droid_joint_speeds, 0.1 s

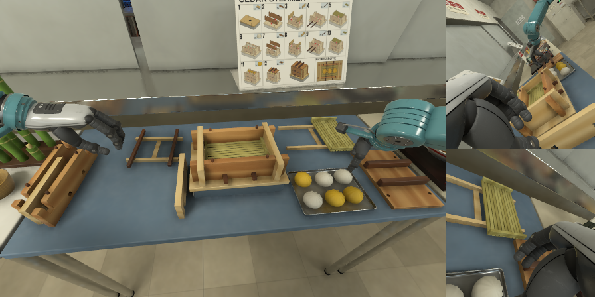R joints 121 72 -123 117 51 -76 98, 503 -417 96, 0 0 -100, 71 -70 0, 55, tips 15 12 124, 24 82 125, 7 82 125. L joints 93 67 -79 98 138 -57 -62, 502 212 207, 8 -40 -91, -17 90 -41, 20, tips 15 -29 124, 23 -64 125, 7 -64 126. Torso joints 240. Base. Head -5 45. Camera 177 -8 497, 71 -7 -70, -9 -100 0

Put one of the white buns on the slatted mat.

[-0.44, -0.01, 0.24, -0.08, -0.19, 0.09, 0.08, 0.42, 0.000, 0.000, 0.000, 0.000, 0.000, 0.000, 0.000, 0.000, 0.000, 0.02, 0.01, 0.01, 0.01, 0.00, -0.01, 0.02, 0.80, 0.000, 0.000, 0.000, 0.000, 0.000, 0.000, 0.000, 0.000, 0.000, -0.008, 0.000, 0.000, 0.00, 0.00, 0.00]
